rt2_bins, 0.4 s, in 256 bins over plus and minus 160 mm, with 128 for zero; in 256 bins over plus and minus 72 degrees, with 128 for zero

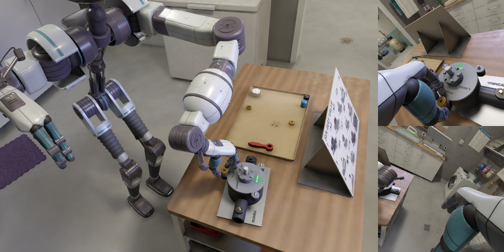R 496 -455 1293, 0 0 -100, 100 0 0, 119, tips 21 -14 152, 30 130 154, 6 130 155. L 720 -51 922, 0 0 -100, -35 -94 0, 28, tips 22 -33 153, 34 -82 154, 9 -81 155. Base. Camera 1124 -569 1795, -52 49 -69, 76 64 -12

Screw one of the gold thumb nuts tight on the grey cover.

0 128 128 128 128 128 128 0 128 128 128 128 128 128 128 128 128 128 128 128 128 128 113 221 128 126 129 128 130 129 128 132 128 128 128 128
